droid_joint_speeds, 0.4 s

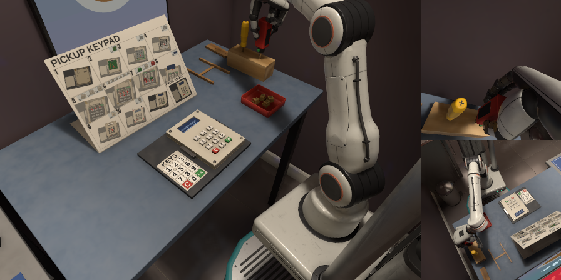R joints 13 24 68 -67 100 56, 649 -270 1037, 3 1 -100, -13 -99 -2, 35, tips 12 36 175, 33 89 178, 11 95 178, -14 61 80, -31 59 72. Torso joints 380. Base. Camera -52 531 1542, 54 -43 -73, -61 -79 1

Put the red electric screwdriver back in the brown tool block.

[0.00, 0.00, 0.02, 0.01, -0.02, 0.02, 0.71, -0.014, -0.091, 0.026, 0.005, 0.041, 0.012, 0.006, 0.050, 0.015, 0.000, 0.000, 0.000, 0.000, 0.000, 0.000, 0.000, 0.000, 0.000, 0.000]
